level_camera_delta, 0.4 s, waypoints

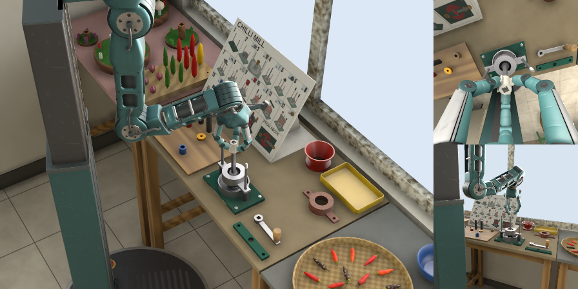R 52 1396 1506, 3 100 0, -23 1 -97, 23, tips 0 -18 152, 19 11 152, -17 10 151. Base. Camera 1590, 0 68 73, 100 0 0

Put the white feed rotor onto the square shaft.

R501533500500471499485t501504499i491492495m503502500
